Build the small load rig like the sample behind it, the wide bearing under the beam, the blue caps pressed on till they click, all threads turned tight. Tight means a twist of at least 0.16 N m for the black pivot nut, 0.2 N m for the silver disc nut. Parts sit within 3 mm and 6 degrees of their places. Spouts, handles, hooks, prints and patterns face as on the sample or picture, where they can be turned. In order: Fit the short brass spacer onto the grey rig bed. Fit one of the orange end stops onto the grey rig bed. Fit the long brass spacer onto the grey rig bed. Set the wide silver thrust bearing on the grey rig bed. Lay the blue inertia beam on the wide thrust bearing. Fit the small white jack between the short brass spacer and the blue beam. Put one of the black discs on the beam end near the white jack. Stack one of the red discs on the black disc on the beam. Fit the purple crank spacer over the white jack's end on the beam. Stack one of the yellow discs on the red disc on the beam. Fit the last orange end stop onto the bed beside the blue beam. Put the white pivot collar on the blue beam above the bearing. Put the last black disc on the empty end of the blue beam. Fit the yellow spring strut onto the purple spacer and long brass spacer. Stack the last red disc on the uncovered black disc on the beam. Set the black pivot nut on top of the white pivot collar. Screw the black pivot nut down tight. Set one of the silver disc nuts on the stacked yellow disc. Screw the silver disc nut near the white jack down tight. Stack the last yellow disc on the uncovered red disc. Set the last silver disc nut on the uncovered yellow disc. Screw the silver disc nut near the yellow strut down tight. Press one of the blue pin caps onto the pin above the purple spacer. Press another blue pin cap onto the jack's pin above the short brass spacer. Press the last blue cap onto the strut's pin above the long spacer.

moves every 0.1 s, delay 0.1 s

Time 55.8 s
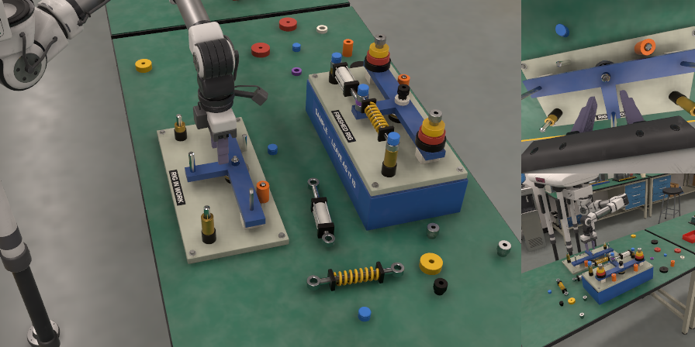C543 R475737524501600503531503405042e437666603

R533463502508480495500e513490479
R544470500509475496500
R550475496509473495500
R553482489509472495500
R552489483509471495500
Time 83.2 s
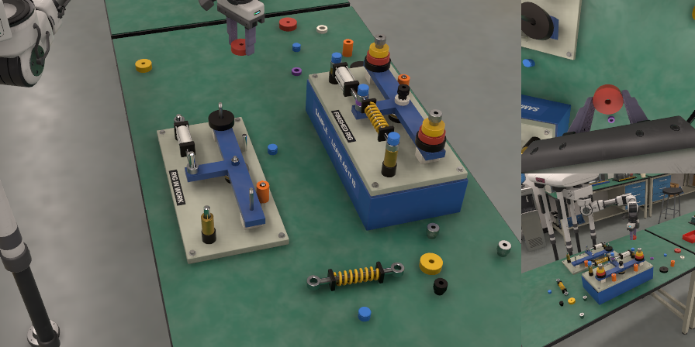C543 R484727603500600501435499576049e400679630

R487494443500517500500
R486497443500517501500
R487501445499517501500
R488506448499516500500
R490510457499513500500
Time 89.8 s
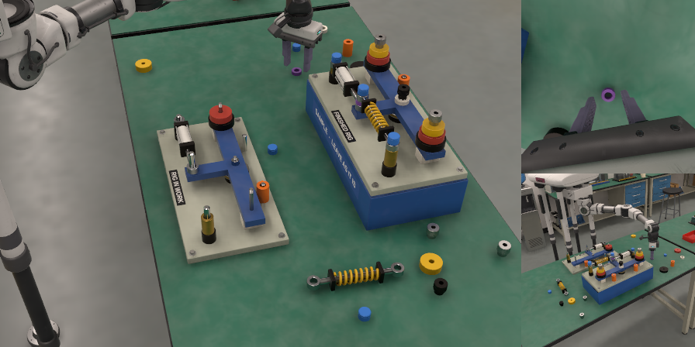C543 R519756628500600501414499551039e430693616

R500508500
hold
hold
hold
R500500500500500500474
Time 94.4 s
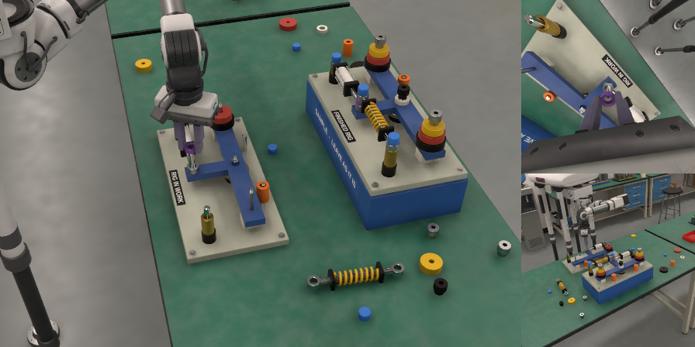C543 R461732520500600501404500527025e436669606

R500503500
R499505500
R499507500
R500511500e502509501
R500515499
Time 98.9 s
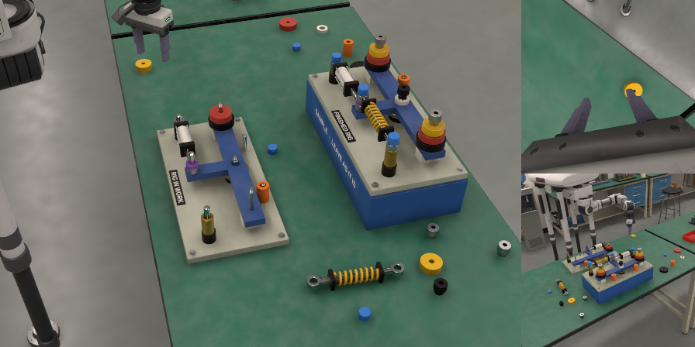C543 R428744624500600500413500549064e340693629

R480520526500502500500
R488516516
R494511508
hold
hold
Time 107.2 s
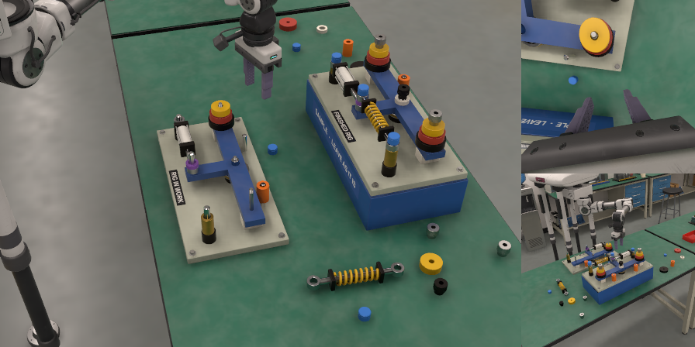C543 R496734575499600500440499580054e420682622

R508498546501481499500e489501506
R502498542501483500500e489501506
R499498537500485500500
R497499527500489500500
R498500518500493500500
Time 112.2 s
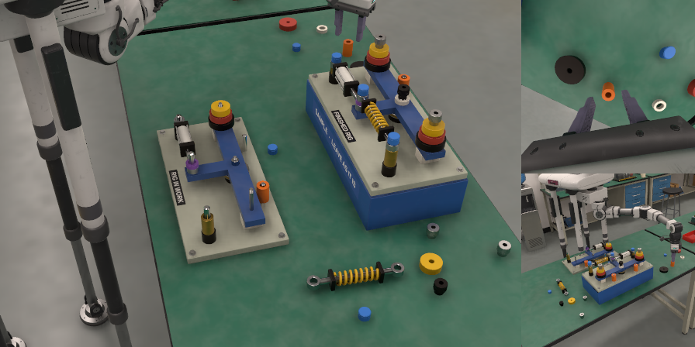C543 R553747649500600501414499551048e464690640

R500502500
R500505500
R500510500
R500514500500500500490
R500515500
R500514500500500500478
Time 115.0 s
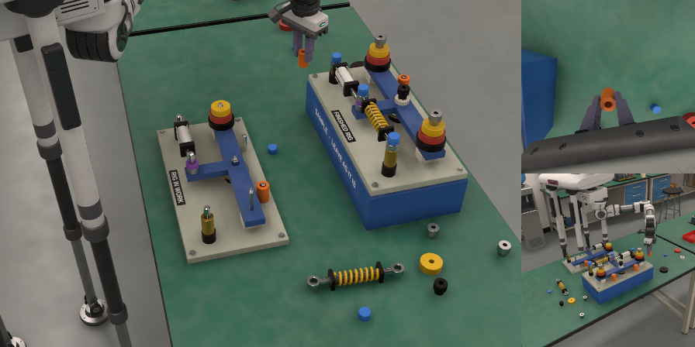C543 R520743618500600502433499574025e438688652

R467493453499510500500
R470493450499510501500
R472493449499510501500
R474493448500511500500
R475493447500511500500
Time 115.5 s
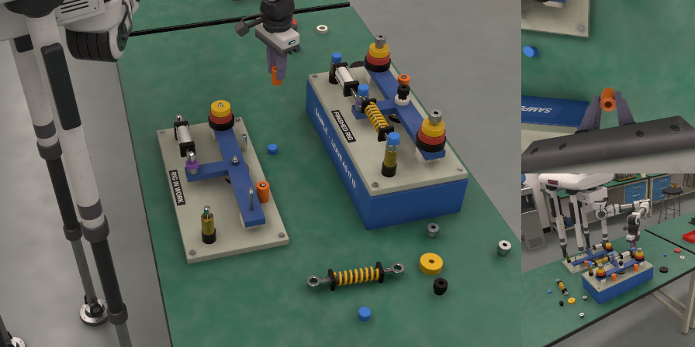C543 R504740594500600501446499584025e436685652

R476493447500510501500
R478493446499510501500
R480494446499511500500
R483495447499510500500e542495478
R485497450500509500500e544496474
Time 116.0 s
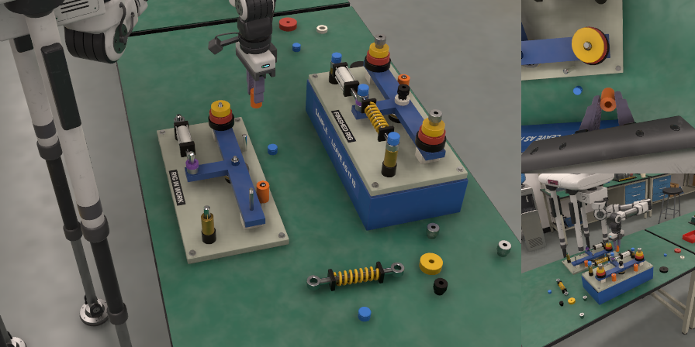C543 R492736567500600501463499593025e451681646

R488501458500508501500
R491504468499507500500
R496506481499504500500
R498506491
R500504497
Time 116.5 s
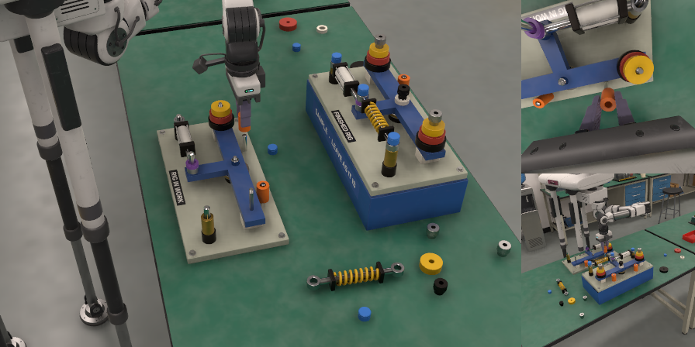C543 R487737548500600501475499597025e468680635

hold
hold
hold
R500501500
R500503500
R500506500
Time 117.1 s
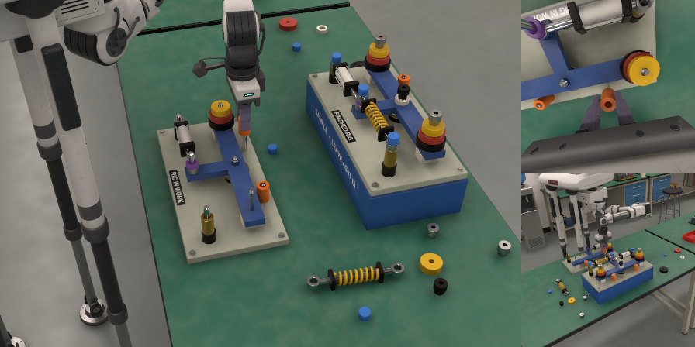C543 R487738547500600500475500597025e469680635

R500509500
R500514500
R500519500
R500522500
R500521500
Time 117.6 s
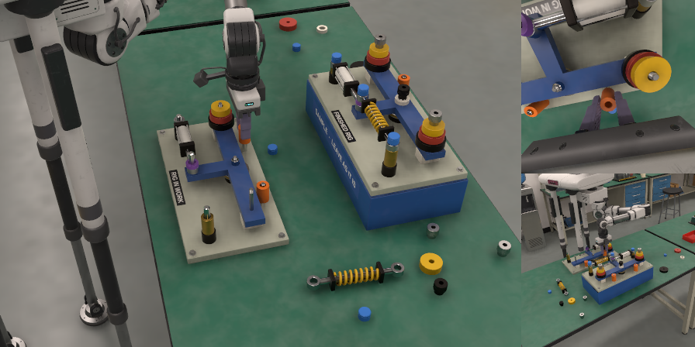C543 R487745547500600500475500597025e469683635

R499516500
R500509500
R500504500
hold
hold
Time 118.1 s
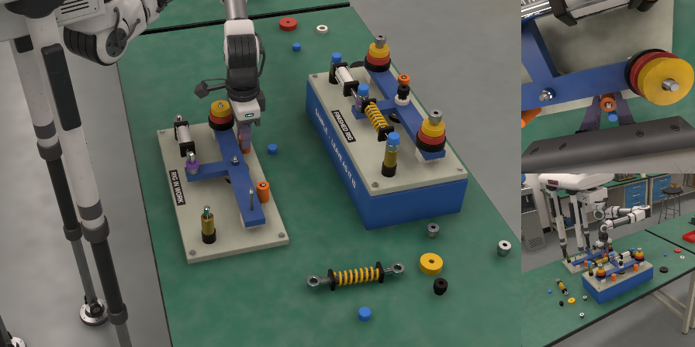C543 R487751547500600500475500597025e470686635

hold
R500500501500500500513
hold
R500500500
hold
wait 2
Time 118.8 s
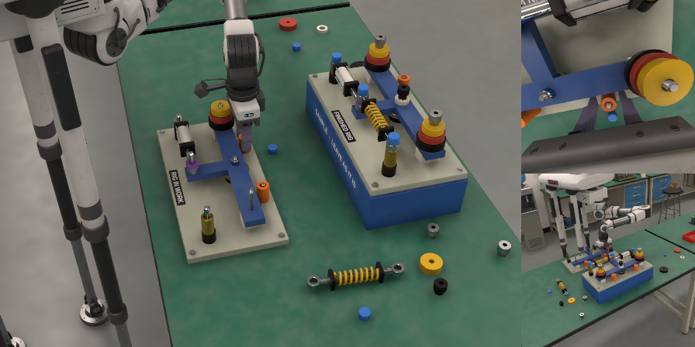C543 R487751547500600500475500597038e470686635

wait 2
R500495500
R500490501
R502483507500498500500
R506479515500496500514
R511480527500493500500
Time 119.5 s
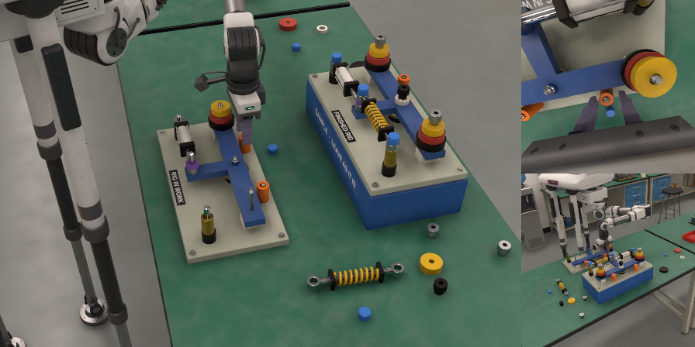C543 R487746549500600500474500596038e468684636

R516484539500491500500
R519490549500489500500
R521494553500488500500
R522497555500487500500
R522498556501487500500
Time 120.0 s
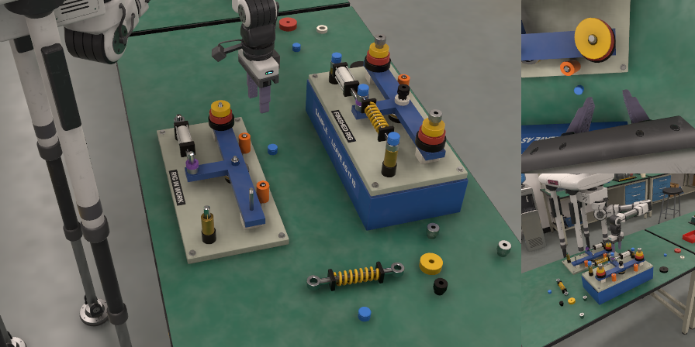C543 R496740571500600500457500590052e451682646

R522499556501488500500
R522499556501488500500
R523500556500488500500
R522500555500487500500
R522501555500487500500
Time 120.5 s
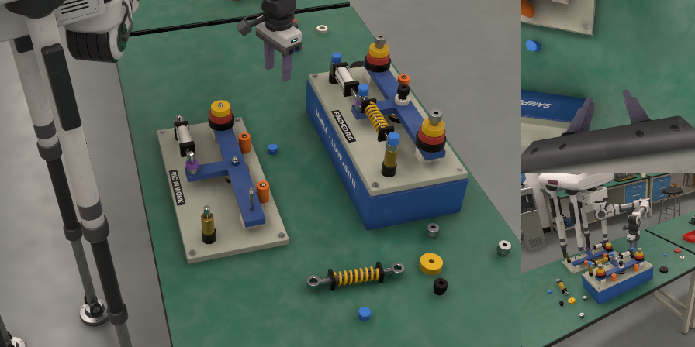C543 R507739599500600500438500579052e436683652

R522502555501488500500
R522504555501488500500
R522506555501488500500
R522506555500487499500
R523507555500488499500
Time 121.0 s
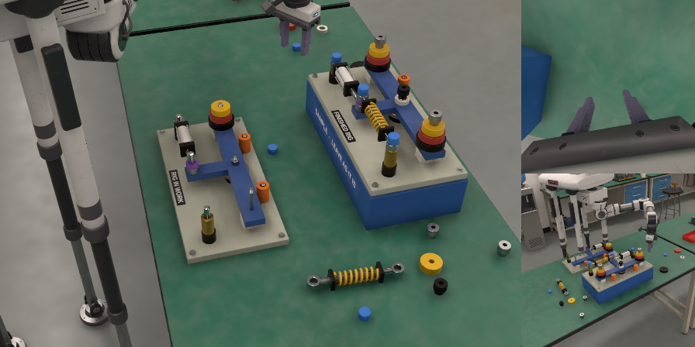C543 R518741627499600500423499564052e433684653

R523507555501488499500
R523508555501488500500
R522508555501487500500
R522510554501487500500
R523511553501488499500
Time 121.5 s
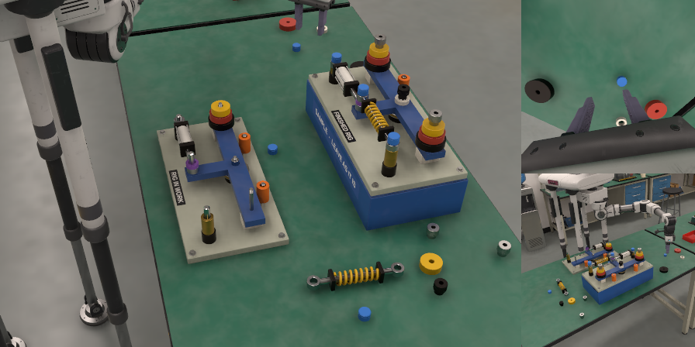C543 R529745656499600500411499545052e439687652

R522513551501489499500
R519515543501490499500
R515516533501492500500
R510514520501495500500
R505511510501497500500
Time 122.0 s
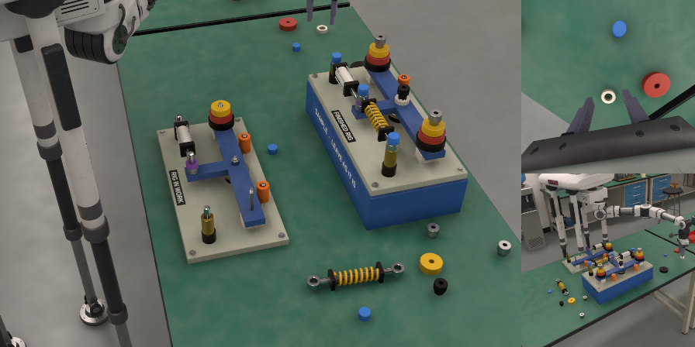C543 R537752677498600500404498529052e453691646

hold
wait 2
R501500500
hold
hold
R500503500
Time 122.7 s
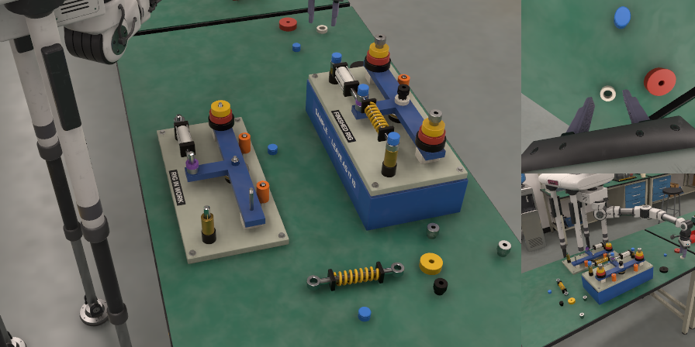C543 R538754679499600501404498527052e455692645

R500506500500500500490
R500511500
R501513500500500500478
R500511500
R500507500
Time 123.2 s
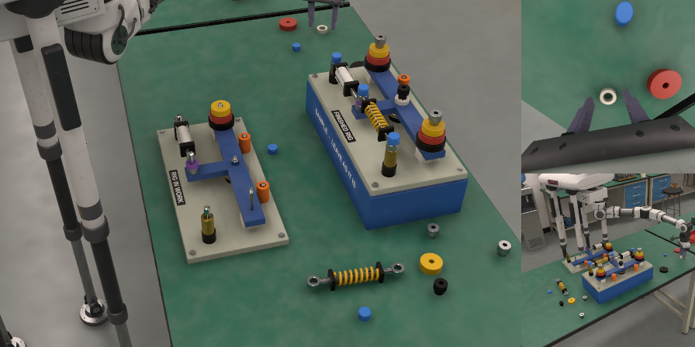C543 R538758679499600501404498527050e456694645

R500503500
hold
hold
R500500500500500499470
hold
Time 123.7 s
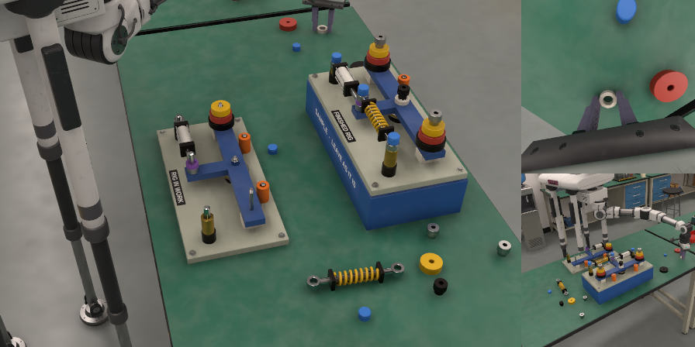C543 R538760679499600501404498527030e456695645

hold
hold
hold
hold
R500497500
R500493498
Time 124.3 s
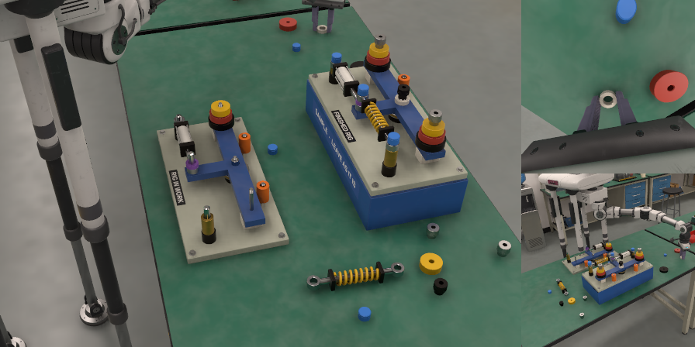C543 R538760679500600501404499527029e455695645

R497488492500502500500
R494485483500504500500
R489484471499506501500
R485486460499508501500e474495511
R482489452500510500500
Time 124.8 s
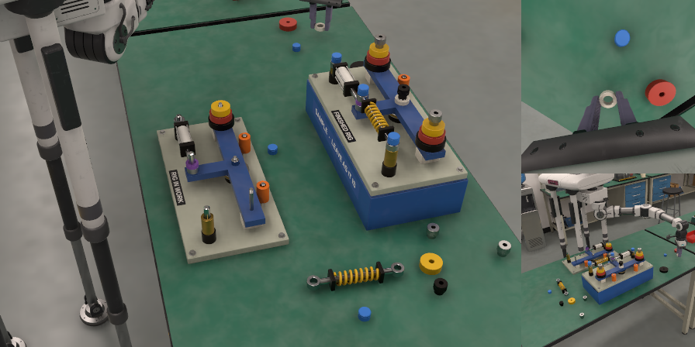C543 R535753670499600501406499533029e450692648

R480492447500511500500
R479493444499511501500
R479494444499510501500
R480494444499510500500
R480494444499511500500
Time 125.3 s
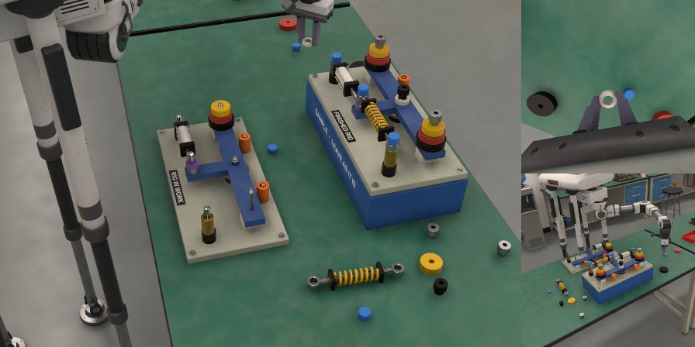C543 R525749643500600502413499550029e437690652

R480493444499511501500
R479493445499511501500
R479493444499511501500
R480494444500511500500e504498499
R480494444500511500500e508498498
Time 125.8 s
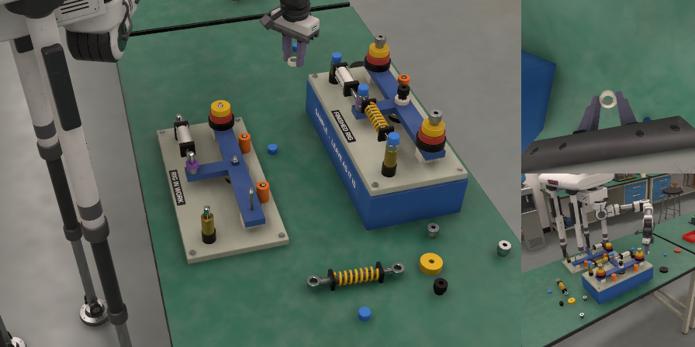C543 R515746615500600501424499565029e434687653

R480494444499511500500e513499496
R480493444499511501500e517496495
R480493444499511501500e520496494
R480493445500510500500e525496491
R480493445500510500500e529497489
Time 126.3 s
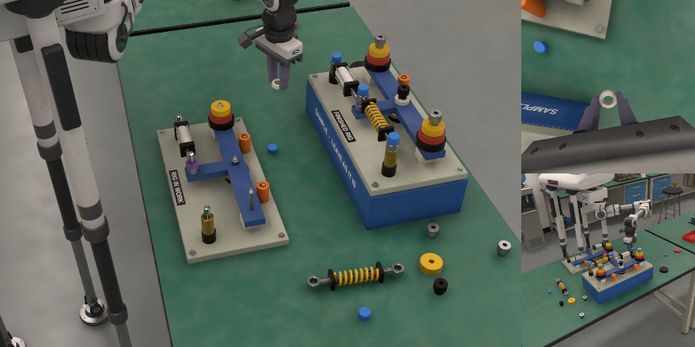C543 R505742587500600501438499579029e441685651

R480494445500511500500e533495486
R480494445499511500500e536493481
R480493444499511500500
R479493444499511501500
R480493445500511501500
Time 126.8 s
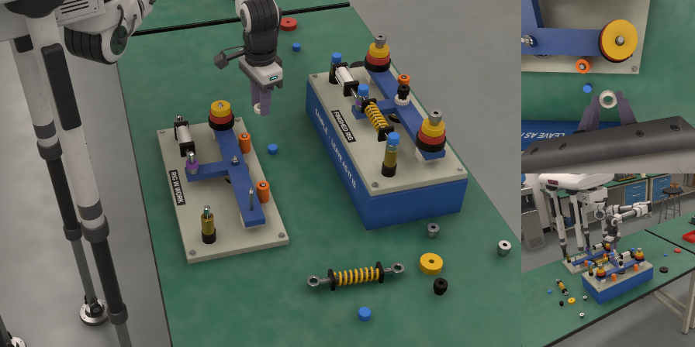C543 R495739559500600501454499589029e458682643

R480494445500510500500
R481495446499510500500
R481497449499510500500
R485500458499509500500
R488504469500507500500
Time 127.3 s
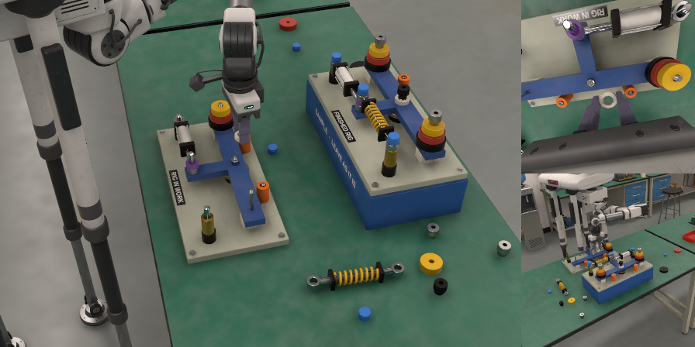C543 R485736532500600501471499596029e479677624

R493506482
R497506491
R500504497499501500500
hold
hold
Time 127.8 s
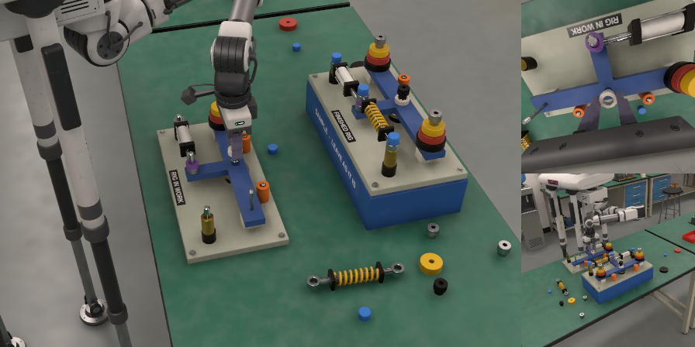C543 R483739525500600500476500597029e486677615

hold
R500501500
R499503500
R499506500
R500509500
R500512500
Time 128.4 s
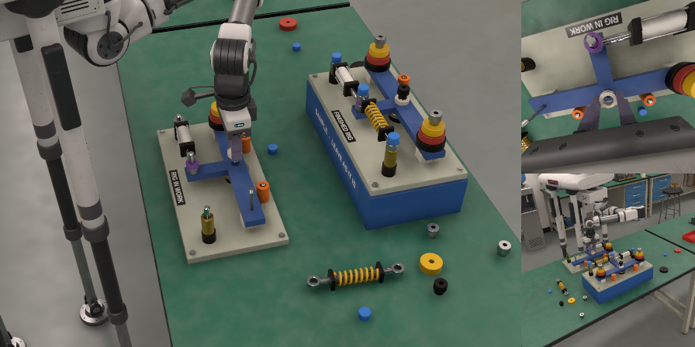C543 R483740525500600500476500597029e486678615

R500514500
R500512500
R500508500
hold
R500501500
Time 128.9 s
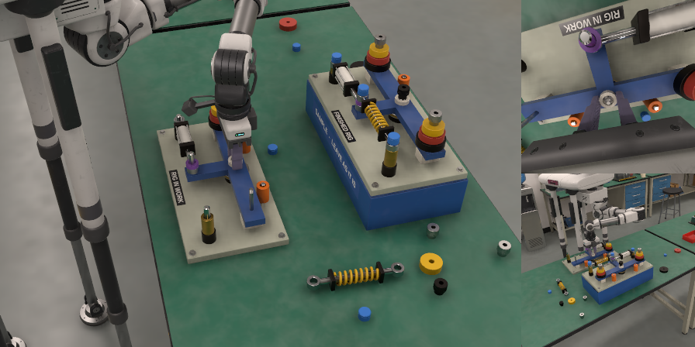C543 R483746525500600500476500597029e487681615

hold
hold
R500500500500500500513
hold
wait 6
R500496500
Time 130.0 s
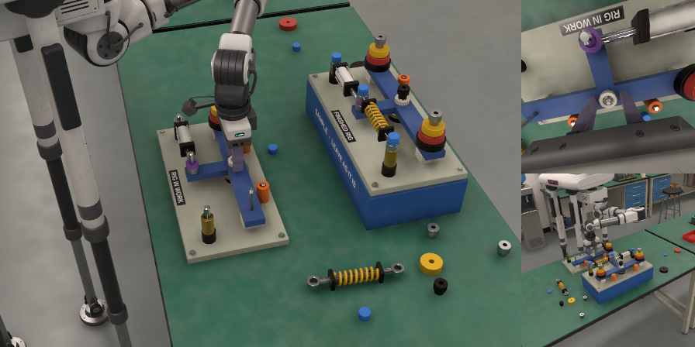C543 R483746525500600500476500597042e487681615

R500490501
R500480502500499500500
R501473505500498500538
R501470514500497500500
R502471525500497500500
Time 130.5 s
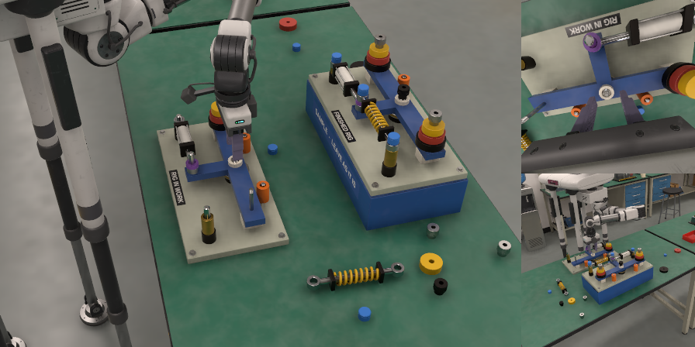C543 R483739526500600500474500597042e486677616

R503476539501496500500
R505482549501495500500
R507487555500494501500
R509489556500494501500
R514492556500494500500
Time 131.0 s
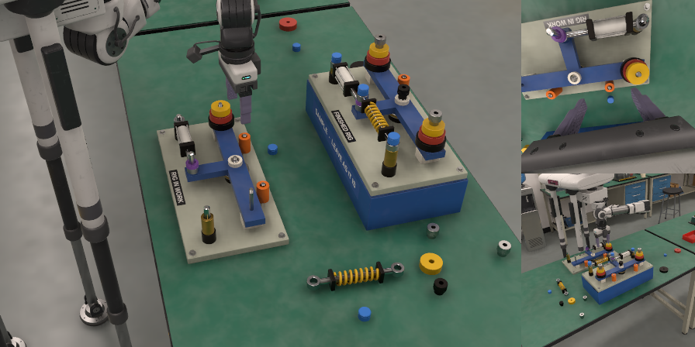C543 R485727549500600500466500594080e468675634

R517495555501494500500
R521497555501494500500e457503522
R523498554501494500500e459493517
R525499553501494500500e466496513
R527501551501494500500e476502509
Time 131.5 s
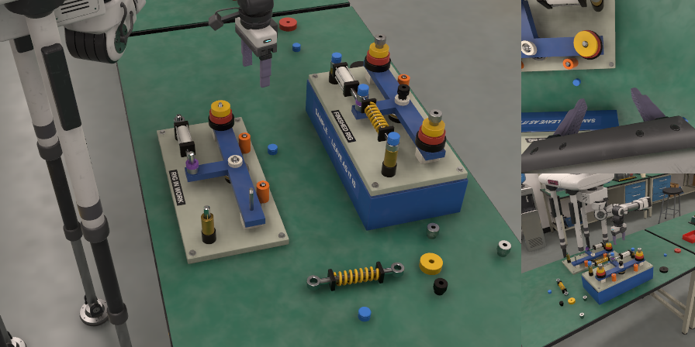C543 R495725577500600500456499590080e445678649

R531504548500494500500e485507506
R534507546500494499500
R538510541500494499500
R542513538501494500500
R545515536501494500500
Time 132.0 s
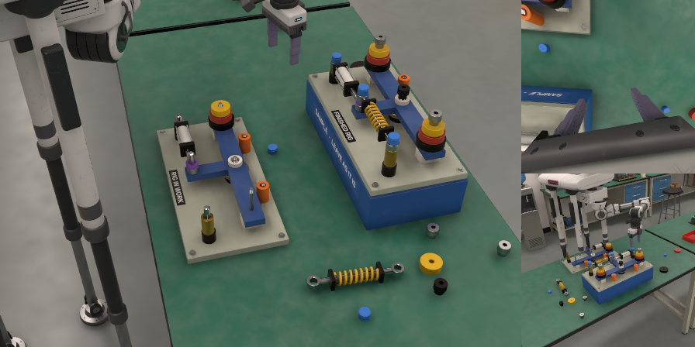C543 R511728600500600500447500585080e438681651

R546516535501494499500
R546517533501494499500
R547519529500494499500
R549521525500494499500
R550523522501494499500
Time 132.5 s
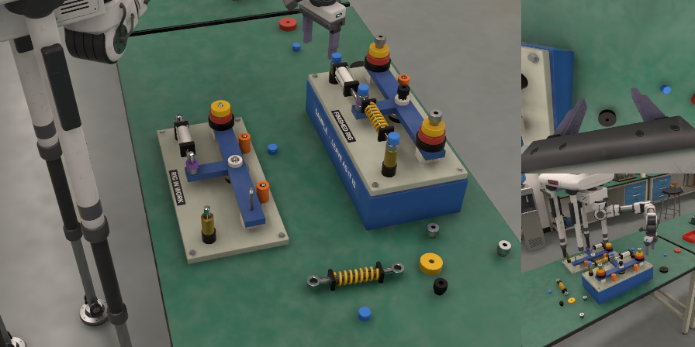C543 R534736617499600500439499579080e449685648

R550524519501494499500
R548525516500494499500
R541525513500495500500
R532522509501497499500
R520518504501498499500
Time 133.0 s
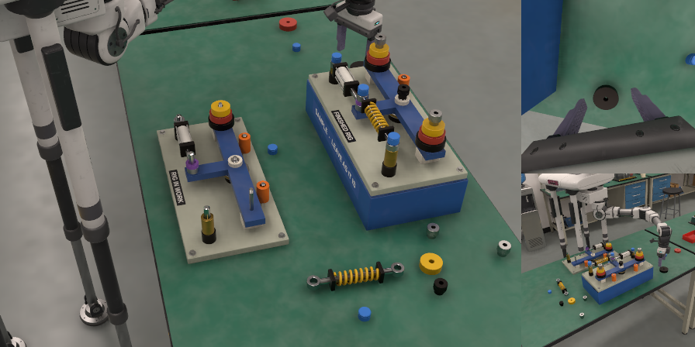C543 R556748627499600500431499573080e466690638

R510512501
R504506499
hold
hold
hold
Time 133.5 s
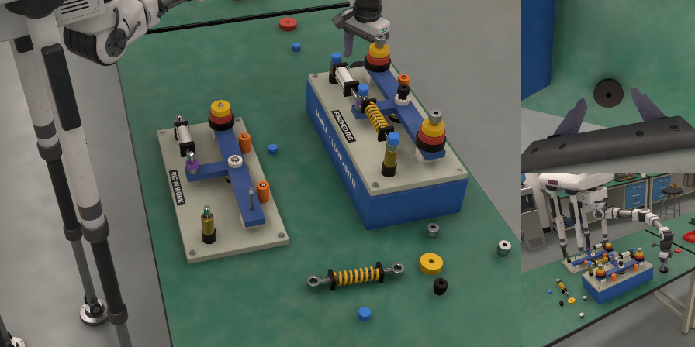C543 R560753628499600501430499572080e470693635

hold
R501503500
R501507501500500500490
R500513501
R500516501500500500478
R500513500
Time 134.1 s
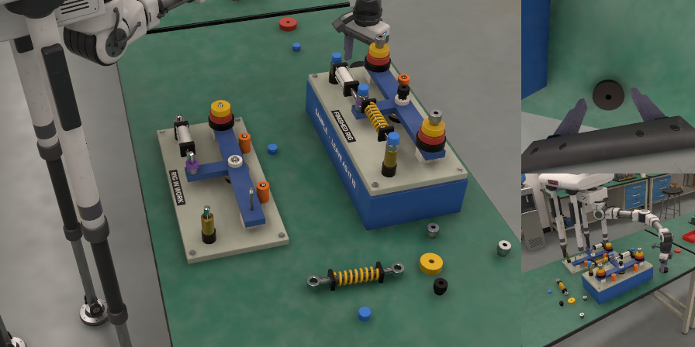C543 R560756628499600501430499572080e471694635

R501508500
R500504499
hold
hold
R500501500500500500460
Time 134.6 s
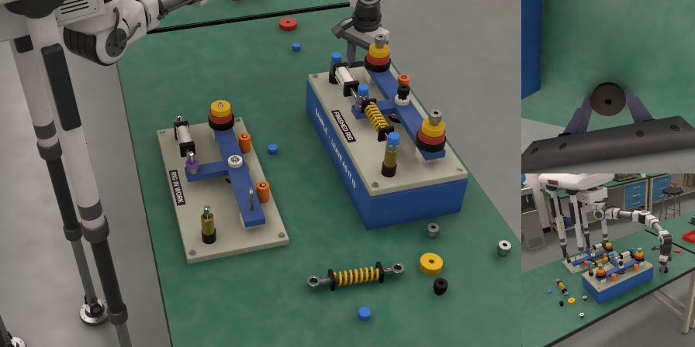C543 R560759628500600501430499572058e471696635

R500500500500500500490
R500500500500500500490
R500500500500500500490
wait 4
R500497500
R499492499
R495483496500498500500
R488475491500496500500
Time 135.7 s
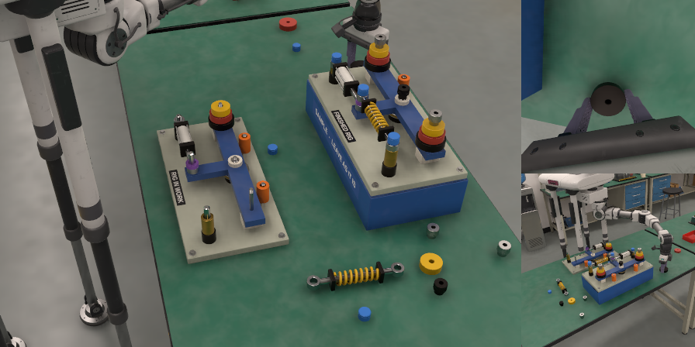C543 R560758628499600501430499572057e470696635

R479467485500494500500
R472463480500493500500
R466462476500491500500
R462463473500490500500e475485515
R460464471500490501500
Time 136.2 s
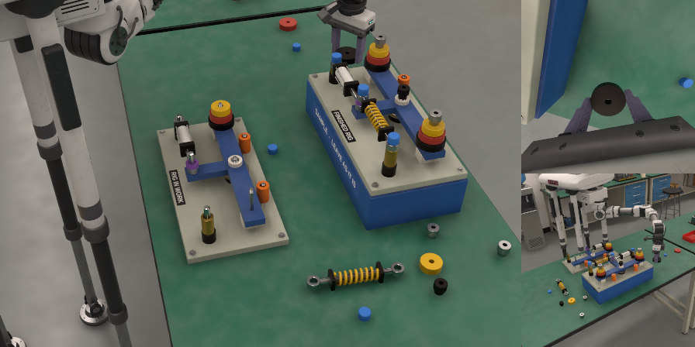C543 R547741619500600501422499563057e462688641

R461465469499490501500
R462467466499490500500
R463470464500490500500
R464472461500490501500
R466475458500490501500
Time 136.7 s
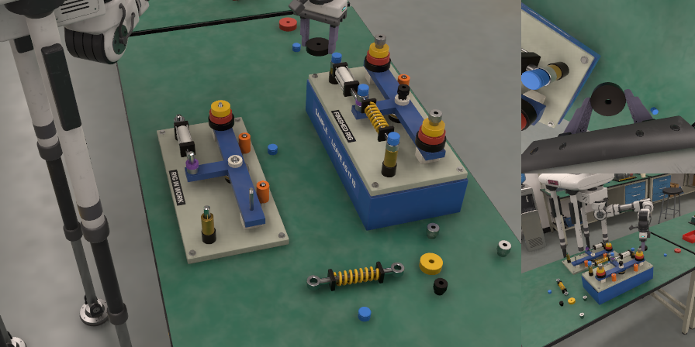C543 R528725602500600501412500548057e451680646

R466476456499490500500
R466476455499490500500
R466476455499490500500
R468478455500490500500
R470483452500490500500
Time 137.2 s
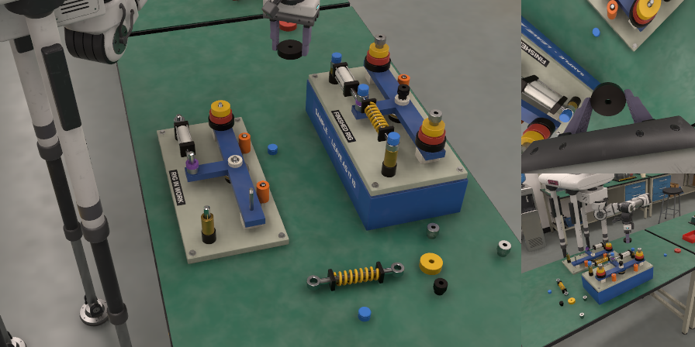C543 R511714580500600501405500532057e450670645

R473487449499490501500
R477493446499490501500
R481498444499490500500
R483501442500490500500e537491471
R484502442499490500500e542500468
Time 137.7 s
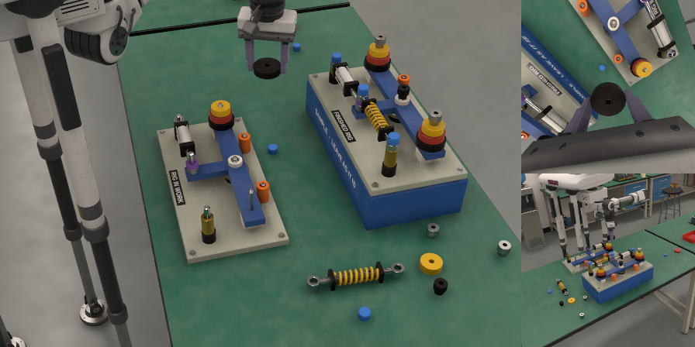C543 R499710554500600501401500515057e458659636

R485504442499490500500e545506464
R486505443499490500500e543504459
R488508442500490500500e541502454
R492511443500490500500e540508451
R495516444499490500500e536511449
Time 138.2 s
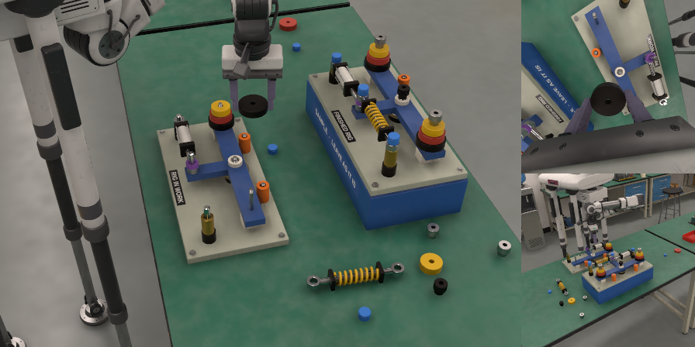C543 R492713525500600501400500497057e480660616

R499519445499490500500
R500521446499490500500
R501521449500490500500
R501521458500492499500
R502520469499494499500
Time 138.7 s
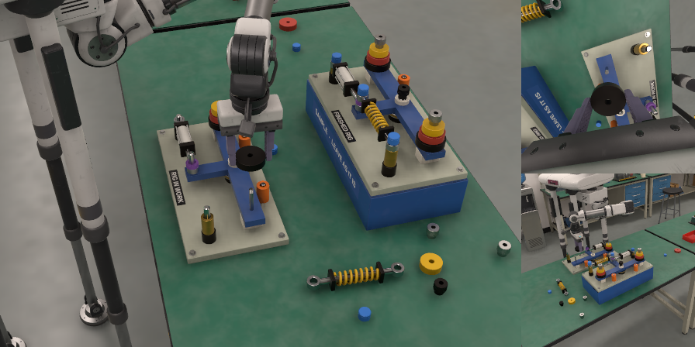C543 R491724498500600501402500480057e494663590

R501515482499496499500
R501510492
R501504497
hold
R500499500
